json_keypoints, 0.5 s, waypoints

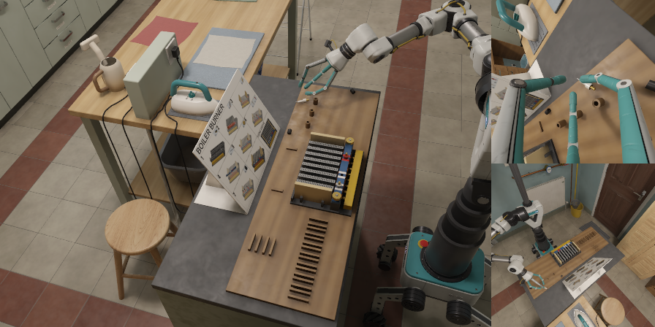R 676 -258 84, 64 28 -71, -67 -24 -70, 30, tips 0 -22 199, 19 10 199, -19 11 199. Base. Camera 321 1094 1202, 29 -60 -74, -93 -36 -7
{"arm": {"points": [598.8, -291.8, 169.7, 692.7, -252.0, 101.8, 658.8, -263.8, 66.5], "thumb": [0.0, -21.8, 199.3], "index": [18.5, 10.5, 199.0], "middle": [-18.8, 10.8, 199.4]}, "base": [0.0, 0.0, 0.000]}

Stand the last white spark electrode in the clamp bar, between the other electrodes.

{"arm": {"points": [597.8, -288.1, 113.6, 692.9, -249.3, 46.5, 659.9, -263.0, 10.8], "thumb": [0.0, -21.2, 199.8], "index": [18.0, 10.0, 198.9], "middle": [-18.8, 10.8, 199.3]}, "base": [0.0, -0.1, 0.000]}
